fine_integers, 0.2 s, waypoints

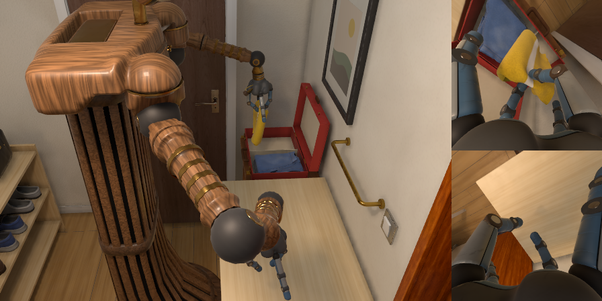R 401 -324 239, 0 0 -100, 94 33 0, 30, tips 0 -25 179, 144 0 159, 0 25 178, -145 0 159. L 508 638 306, 12 -1 -99, -99 1 -12, 7, tips 0 20 176, 116 0 177, -1 -7 176, -116 0 177. Base. Camera 223 -1177 1341, 4 81 -58, 100 -6 -1
40108,-32426,23940,18103,25618,23,3040,0,-2510,17876,14414,1,15930,2,2490,17847,-14454,0,15896,50805,63781,30609,-21479,21746,-1461,732,0,1951,17637,11587,1,17680,-121,-741,17600,-11581,9,17661,0,0,0

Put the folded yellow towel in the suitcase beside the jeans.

40130,-32455,23917,17896,25748,-6,3062,0,-2537,17936,14616,1,15727,42,2565,17918,-14629,0,15728,50876,69068,27795,-21357,21628,-1538,0,0,271,16678,11643,1,17661,5,1754,15767,-11614,9,17627,23,10,0
